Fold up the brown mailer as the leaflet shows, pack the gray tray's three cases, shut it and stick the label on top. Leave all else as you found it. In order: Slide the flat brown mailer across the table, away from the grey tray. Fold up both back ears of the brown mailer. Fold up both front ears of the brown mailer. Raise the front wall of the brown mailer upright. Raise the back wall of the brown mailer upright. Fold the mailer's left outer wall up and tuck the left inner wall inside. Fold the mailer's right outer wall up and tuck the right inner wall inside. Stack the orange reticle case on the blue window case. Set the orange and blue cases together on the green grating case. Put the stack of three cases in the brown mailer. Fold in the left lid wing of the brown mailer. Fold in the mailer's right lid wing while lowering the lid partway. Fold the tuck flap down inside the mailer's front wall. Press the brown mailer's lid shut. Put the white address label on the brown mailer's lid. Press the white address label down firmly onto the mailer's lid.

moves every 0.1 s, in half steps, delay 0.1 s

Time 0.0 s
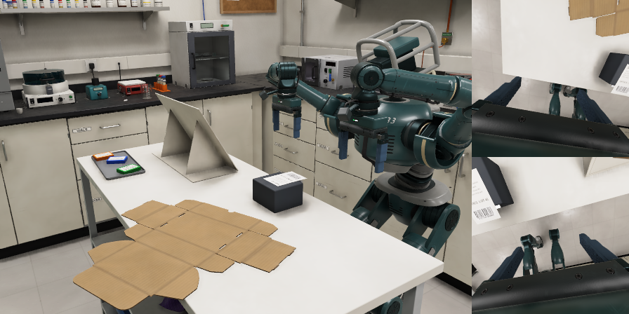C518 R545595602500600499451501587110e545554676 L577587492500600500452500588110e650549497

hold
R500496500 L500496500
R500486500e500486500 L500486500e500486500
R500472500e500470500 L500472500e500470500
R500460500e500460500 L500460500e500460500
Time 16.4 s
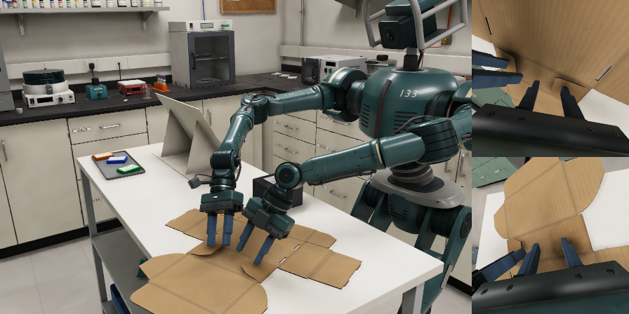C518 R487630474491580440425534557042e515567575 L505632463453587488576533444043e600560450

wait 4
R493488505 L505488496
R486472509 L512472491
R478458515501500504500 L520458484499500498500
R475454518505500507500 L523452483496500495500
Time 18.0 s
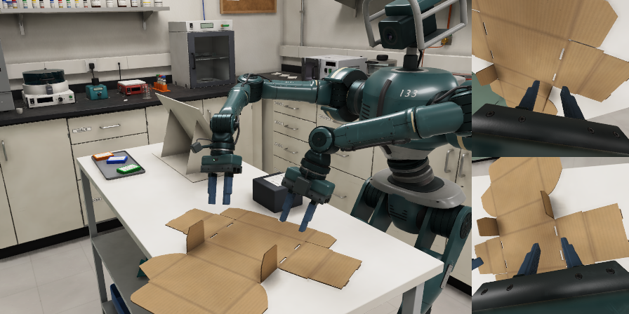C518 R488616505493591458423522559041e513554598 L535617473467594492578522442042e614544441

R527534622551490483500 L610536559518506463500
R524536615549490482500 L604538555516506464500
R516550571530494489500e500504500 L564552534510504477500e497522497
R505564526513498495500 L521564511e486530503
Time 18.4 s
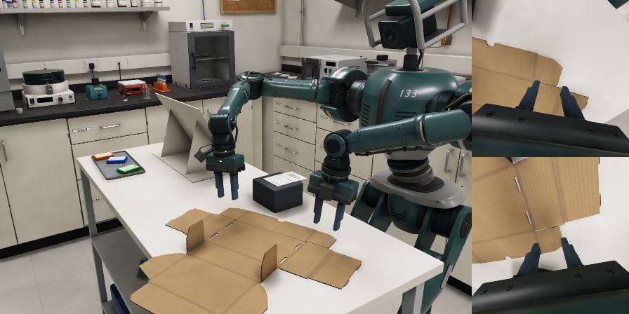C518 R493624530506599492420510560041e513553604 L557625485491600504580509440042e618546438

R501554502504500499500 L501556502e488526502
R500538500 L500538500
R500524500 L500524500
R500518500 L500518500
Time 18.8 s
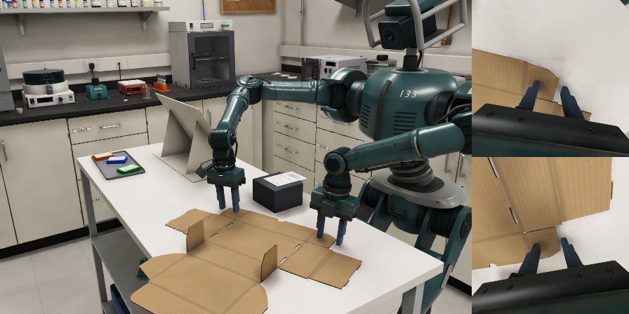C518 R493634531507600495420509560041e513556602 L558636485493600505580508440042e616551438

R500510500
L500512500
hold
hold
R502504495 L493506505
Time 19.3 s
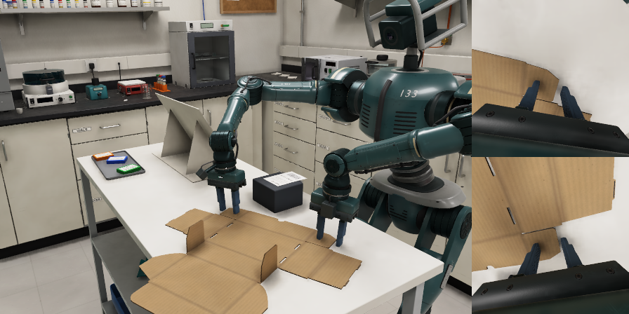C518 R493635531506600495420508560041e513557602 L558636485494600504580508440042e615552438

R505502490499498498500 L486502508503498501500
R506500487 L483500511
R507500489 L488500507
R504498494
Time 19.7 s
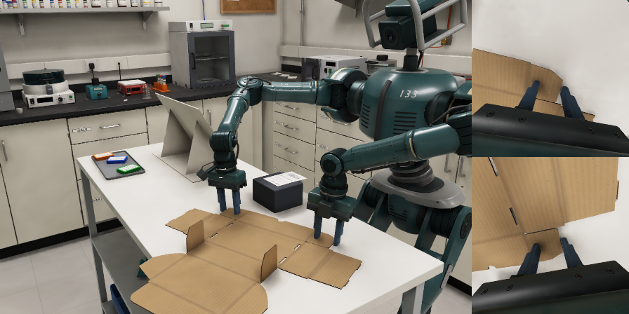C518 R494635530507600495420508559042e513557601 L556636487494600505580508441043e613552439

L494498502
hold
R505496496 L495496504
R505490496 L495490504501500504500
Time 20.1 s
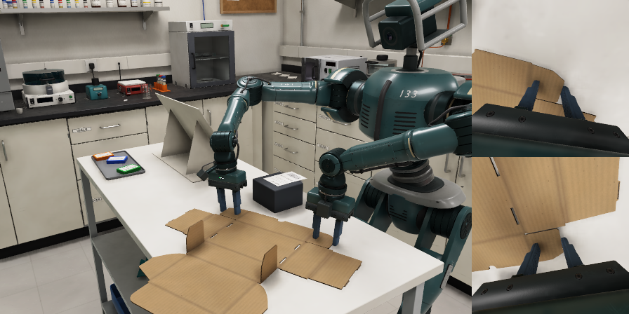C518 R494635530507600495420508559043e512557600 L556636487494600505580508441044e613552439

R505486496496500495500 L495484504502500506500
R509476495495500493500 L493476505505502509500
R510468492495500491500 L490466508508502510500
R515462488491500488500 L486460509509500512500
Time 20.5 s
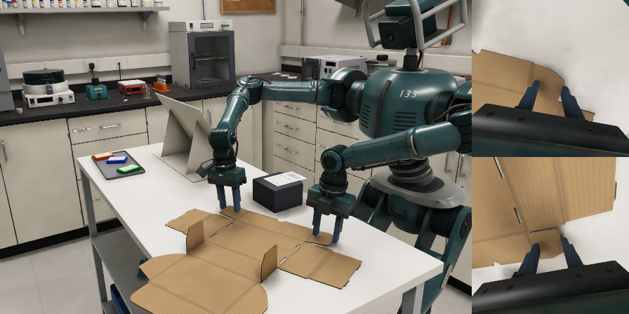C518 R494632530508599494420510560043e513556601 L556633487492599506580510441044e615551439

R518460487489500487500 L482460513509500512500
R523468483491498486500 L477466517509500514500
R526476479491498488500 L472474521509500514500
R533484475491500488500 L465482526509500512500
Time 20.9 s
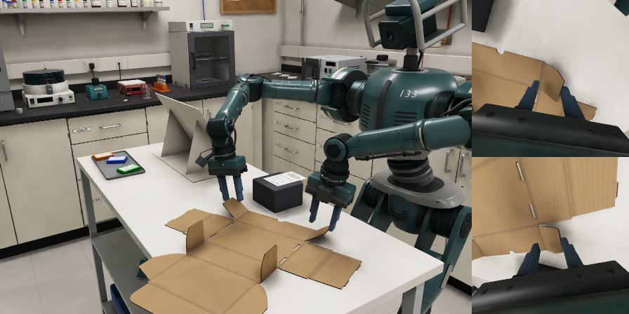C518 R497624528516598488421520558043e513555603 L553625489484598511579519442044e618549437

R540494470492500490500 L460492530508500510500
R541508467495500491500 L456506531507500508500
R542520469496498491500e498506484 L458520531507502506500
R538532471496498491500e498510484 L461534527506502504500
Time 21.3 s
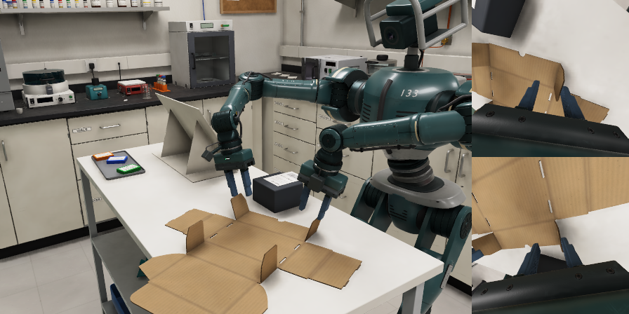C518 R504618523520597483423526558042e513554602 L546619494478596515578527443043e615548439

R533540475496500491500e498516488 L465544526506500504500
R526548479497500493500 L472550521
R523548481496500495500 L472550517503500503500
R525524482494500496500 L474524516503500507500
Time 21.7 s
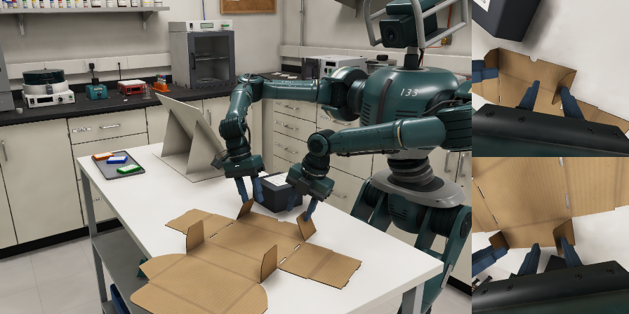C518 R512624517525595482424531557041e512556599 L539625500476595519577530444042e608552443

R523524487 L484524515502500506500
R513528489 L486528509
R508526493499498498500 L489526506
R505514496
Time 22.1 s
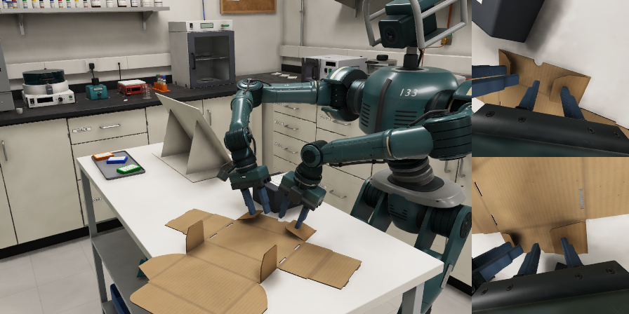C518 R516630514527594480425534556041e512559597 L534631503473594520576534444042e605556446

L498504501
hold
hold
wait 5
R497488503 L506488498
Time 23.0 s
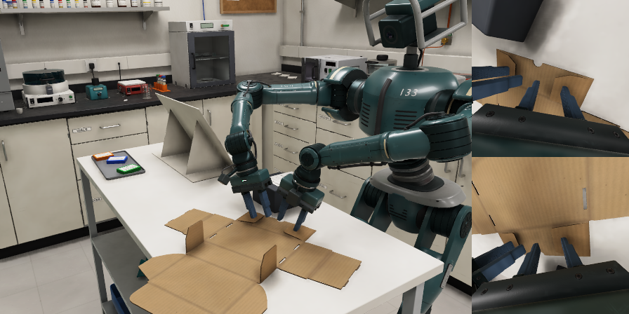C518 R516631513527594480424534556042e512560596 L534632503473594520576533444043e604557446

R490470508 L511472494
R482456513501502504500 L517458487499500498500
R476448515505502507500 L522448483496500495500
R473444519505500507500 L525442480495500493500e519454493
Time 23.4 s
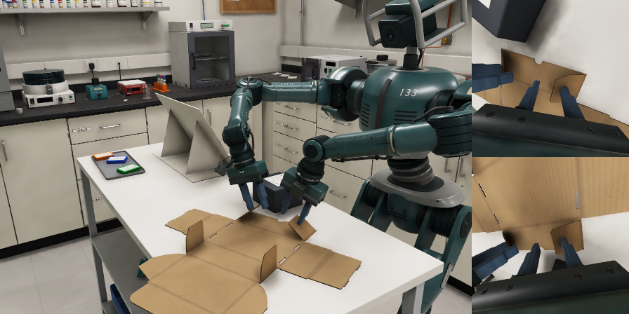C518 R514624516526595481424532557041e512557598 L537625501474595519576532444042e606554444

R473440519505502507504e505464513 L527442481492500495496e516450498
R479436508501522504500e505460513 L530466489469496503500e503442514
R485442493498544501507 L531494497447492512492
R483466489497558499500 L530506501436490518500
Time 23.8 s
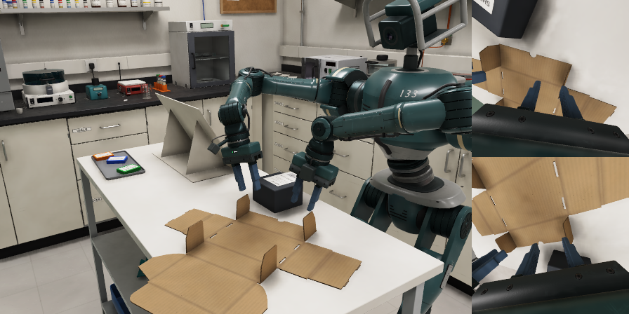C518 R509611518520596480430528566050e513550601 L543616498474596502577523441035e609543444

R480488486496568500505 L529504502434492518496
R482496486496570500500 L529502502434492518500
R482496486496570500505e505480507 L529498502441492518500
R480496486496572500500 L518496502464494513500
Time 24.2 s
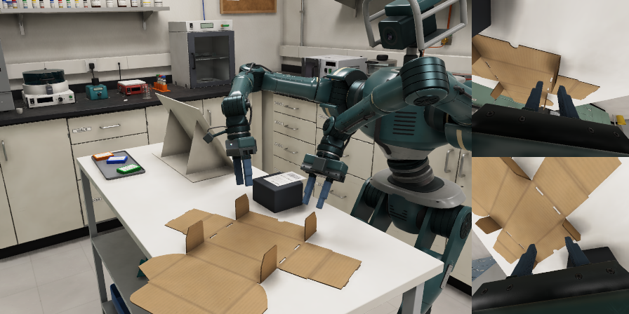C518 R505607515508595470471531591061e514547604 L550617499462581455579503439030e598532463

R481496488496572500506
R481498488496572500500
R479496489496572500505
R479496491496572500500e505476479
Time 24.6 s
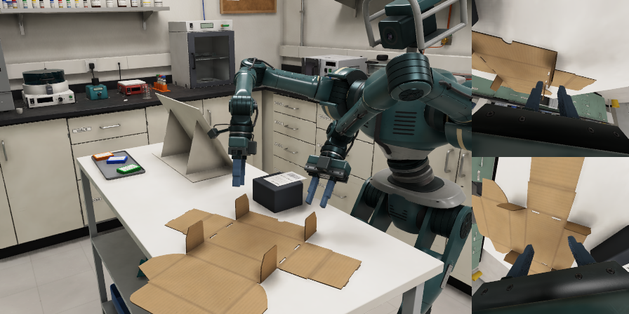C518 R500606512491594467522534591072e515542604 L551617499460574446580501441030e593530471

R482496492496568500500e506474476 L501502502500500500500
R490498495498542501500
R496498500498514501500 L500500500
hold
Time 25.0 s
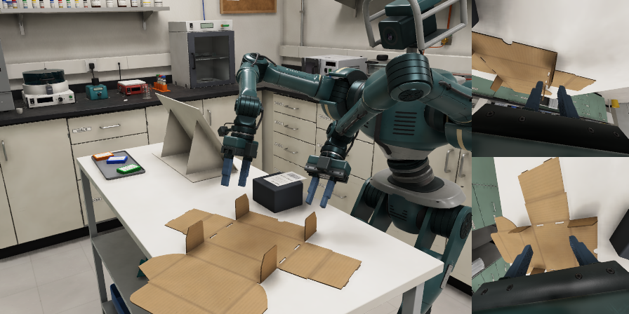C518 R497606511479593471555536575073e516538600 L551617499460574446580501441030e593531471

R500500500
L499504498
L490522485
L481538473
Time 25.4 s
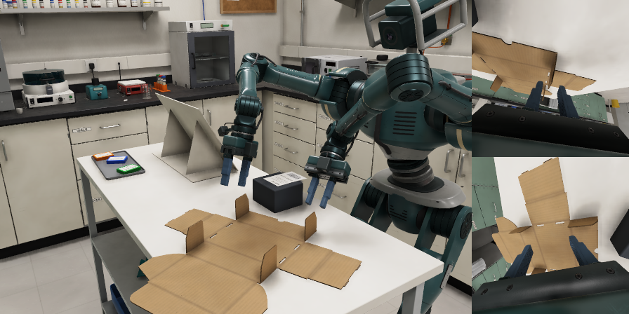C518 R497606511479593471555536575073e516538600 L551618498460574446580501441030e593531471

L480540469
L484534474499500498500
L491520486
hold
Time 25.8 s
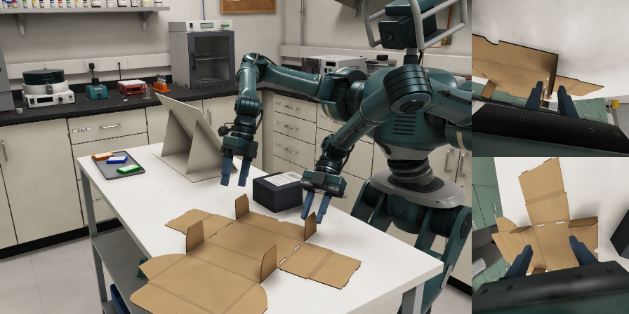C518 R497606511479593471555536575073e516538600 L547626492461574446581499441030e592536469

L500500500
L500498500501500502488
hold
L500500500500500500500
hold
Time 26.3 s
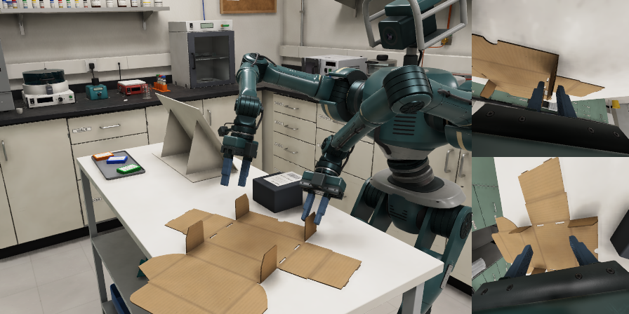C518 R497606511479593471555536575073e516538600 L547626492460574446581500441020e592537468

hold
L500500500500500500482
hold
hold
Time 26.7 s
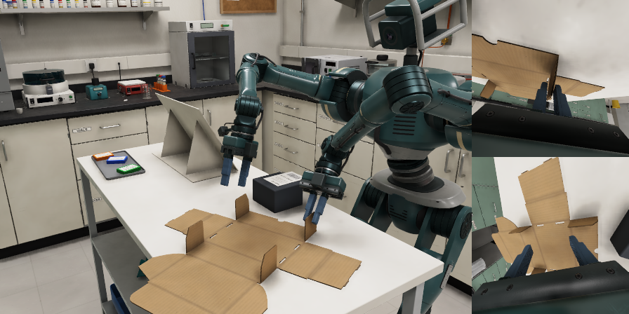C518 R497606511479593471555536575073e516538600 L547626492460574446581500441009e592537468

hold
hold
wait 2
L497496497509500495500
L495494493517500487500
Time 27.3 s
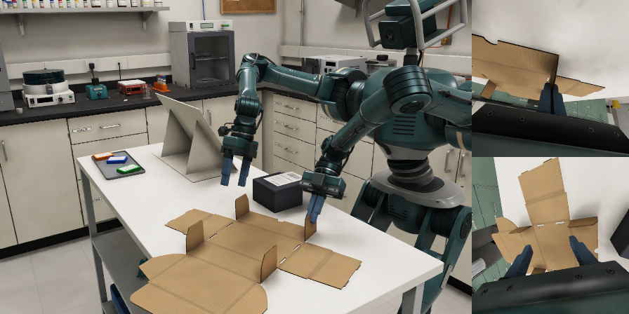C518 R497606511479593471555536575073e516538600 L547626492461575447580500441002e592537468

L495494491523498483500e525490465
L494494489526498479500
L495496491528500479500
L500498494530500478500
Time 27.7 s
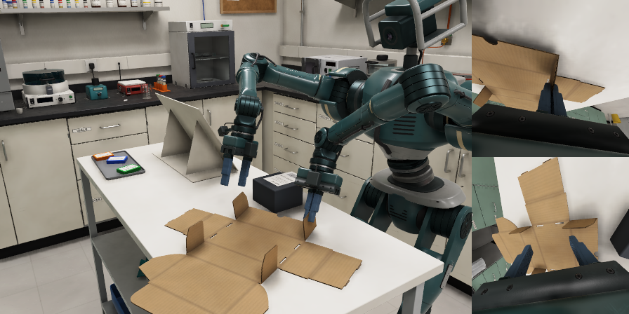C518 R497606511479593471555536575073e516538600 L545624490472588461581500441002e597535461

L500500496530500478500
L500500496531500475500
L500502496531500475500
L500502496532498477500
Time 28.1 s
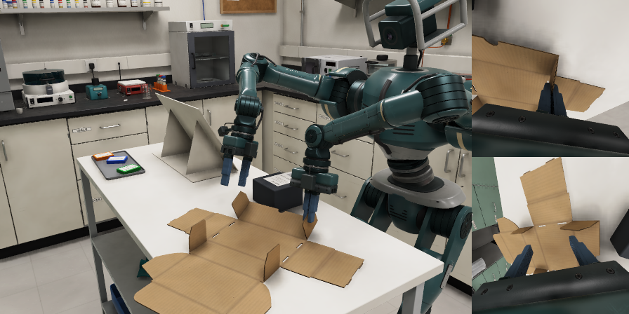C518 R497606511479593471555536575073e516538600 L545623489487597482580500441002e602539452

L500504496530498478500
L500504496530500478500
L500506496530500478500
L500506496531500475500
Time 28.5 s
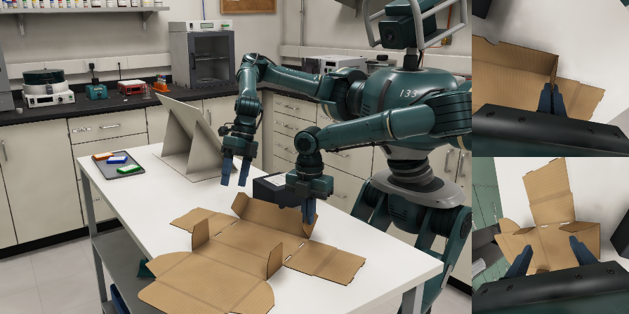C518 R497606511479593471555536575073e516538600 L545623488503600504581500441002e605546447

L502508495531500475500
L503510497530500478500
L504512499530500478500
L504514499529500476500
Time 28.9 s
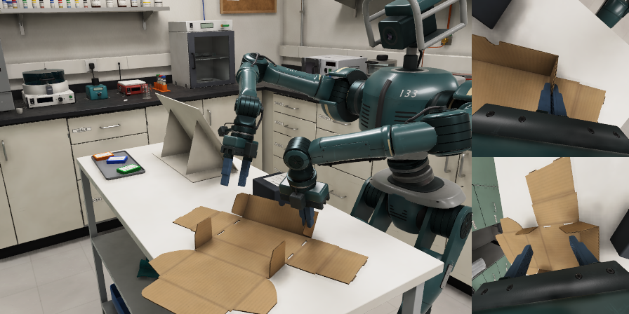C518 R497606511479593471555536575073e516538600 L545624486519594527581501441002e604554446

L502516499529500476500
L504516499526502477500
L503512501516502485500
L503508503
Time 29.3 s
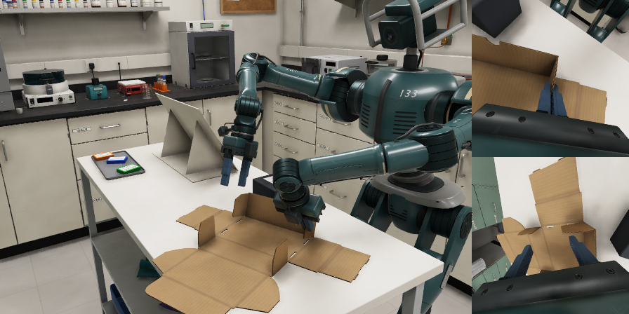C518 R497606511479593471555536575073e516538600 L545626486533582546581501441002e600564450

hold
hold
R496520501
R493536505
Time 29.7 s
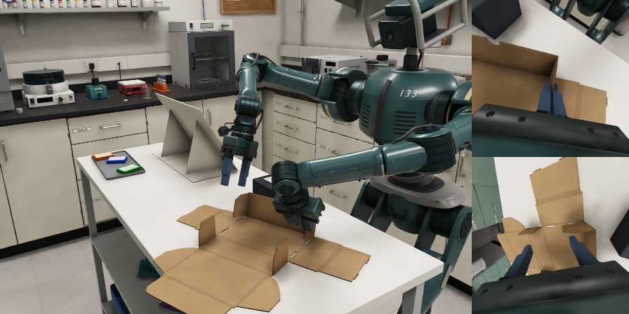C518 R497606511479593471555536575073e516538600 L545626486534582547581501441002e600565451

R495538504
R499528503
R500518500
R500514500 L503506501498500501528
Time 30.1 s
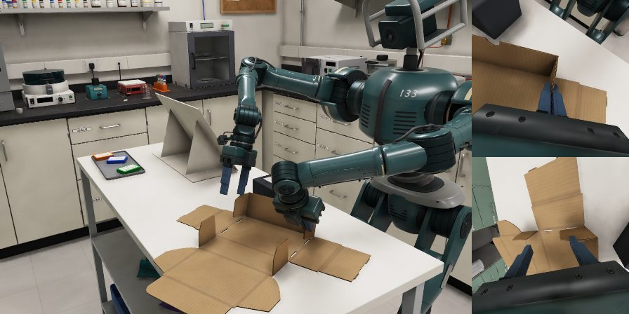C518 R496612511478593471555536575072e515541599 L545626486534582547581501441002e600565451

R499516498
R496516495
R495518491
R492520490 L497500499499500498500
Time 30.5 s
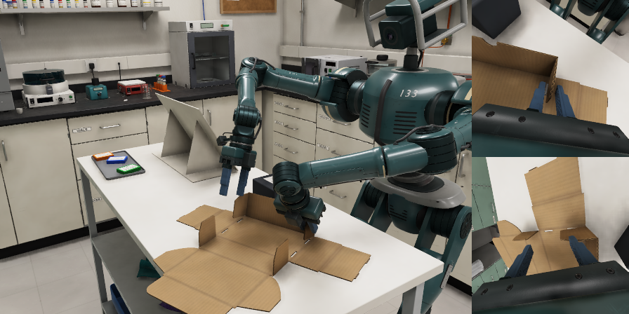C518 R495613511479593471555536575072e515541599 L545627486533582547581501441025e600565450

R491520488 L496496495
R491520488 L493490494
R493520492 L489478487
R493518494 L483468478496500501500
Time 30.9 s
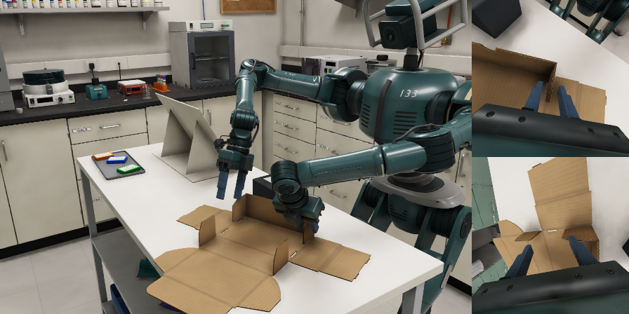C518 R493614508479593471555536575071e515542596 L545625485534582547581500441030e599565451

R497516499 L466460455486500509500
L445456429475500518500
L435468413463500527500
R501514504502500499500 L431484407454502532500
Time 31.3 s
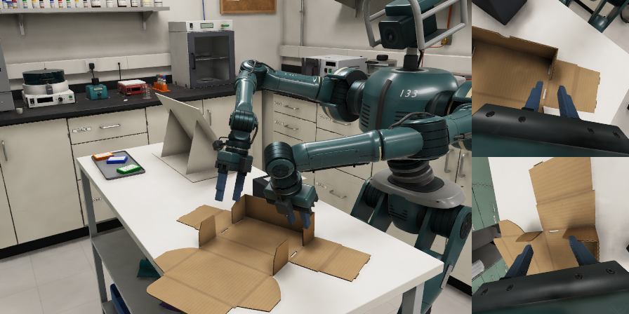C518 R493615507478593470555537575071e514543594 L536617473525590535581500441030e597559454

L431504407453502535500
L437516417458500531500
L461514448474500521500
hold
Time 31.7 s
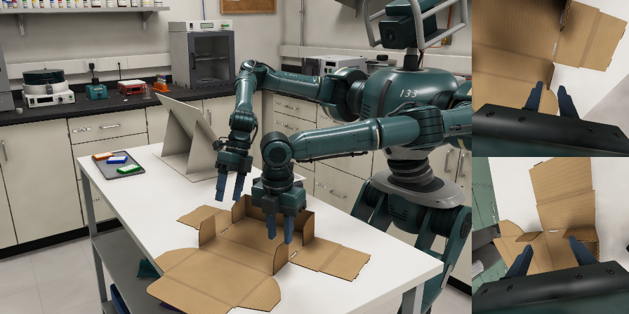C518 R493615507479593471555536575071e514543594 L522617455504600505581500441030e595554456

R501512504
L498502501
hold
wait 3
L498502501
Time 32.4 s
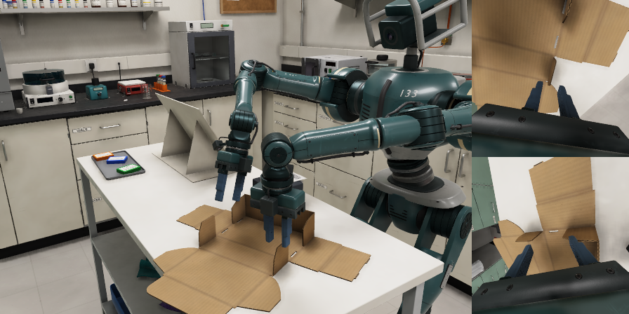C518 R493615507479593471555536575071e514543594 L522618454502600503581500441030e595554456

L498504501
hold
hold
hold
L498522501
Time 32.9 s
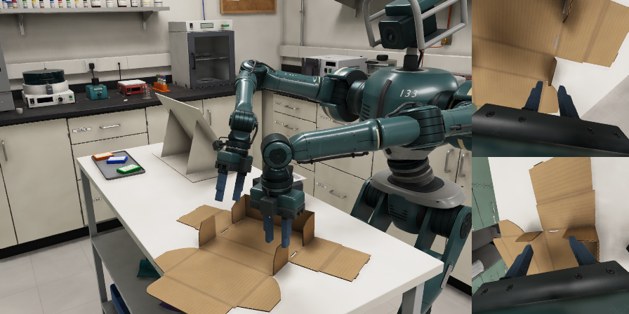C518 R493615507479593471555536575071e514543594 L522618454502600503581500441030e595554456

L498542501500502500500
L498550501
L498544501500502500488
L500526500
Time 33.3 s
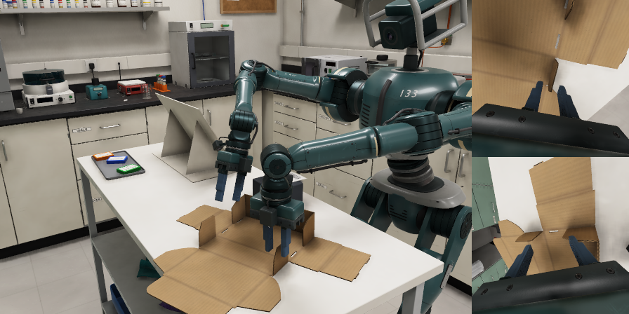C518 R493615507479593471555536575071e514543594 L521625454502600503580500440030e595558457

L500508500
hold
L500500500500500500482
hold
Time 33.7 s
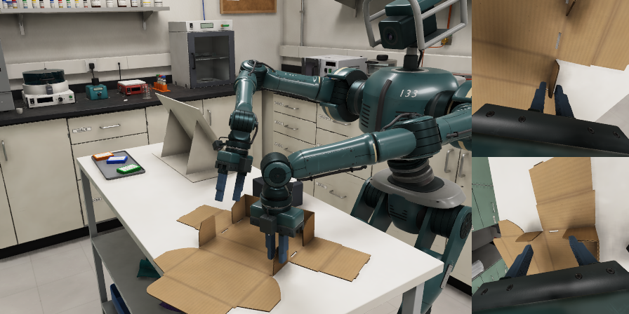C518 R493615507479593471555536575071e514543594 L521629454502600503580500440018e594560457

hold
hold
hold
hold
L500500500498500501500
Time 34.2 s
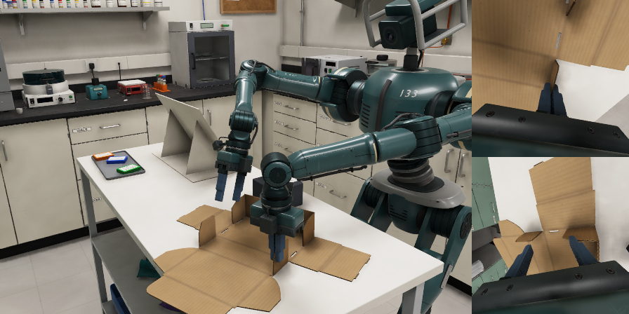C518 R493615507479593471555536575071e514543594 L521628454502600503580501440002e594560457

L501496502491500505500
L501490504485500510500e518466480
L505488507478500515500e524452478
L507486508473500519500e526452477
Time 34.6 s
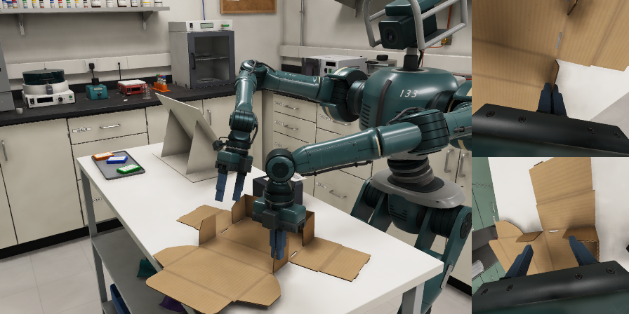C518 R493615507479593471555536575071e514543594 L522627455496600495580500440002e597556454

L508486510472502521500e524450485
L508486510472502521500e517452494
L509488512472500521500
L509488514470502522500
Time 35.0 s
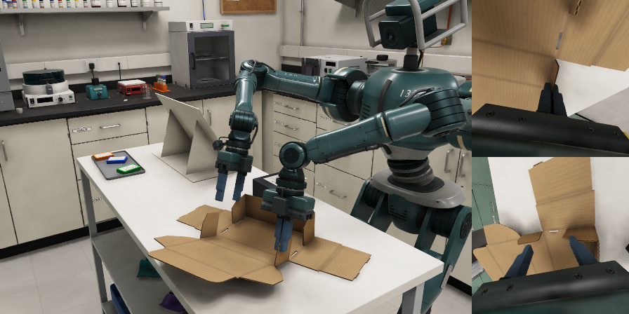C518 R493615507479593471555536575072e514543594 L524624457481594474580500440002e601546451

L511490513473506525500
L513492512479508529500e517482489
L515494511480510531500e521504477
L512494510478512532500e515506484
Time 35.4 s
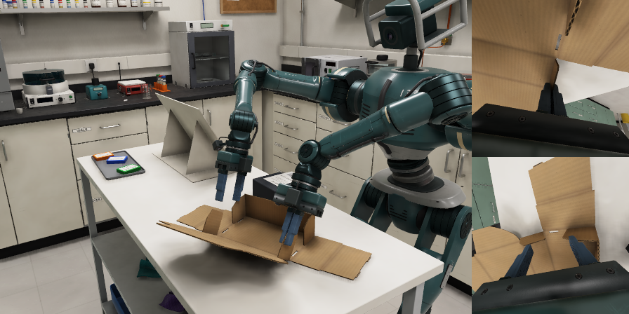C518 R493615507479593471555536575072e514543594 L527622460461582458578505437002e604539451

L512496510478514532500e509502490
L513496512477516530500
L513498512476514528500
L511502513474512527500
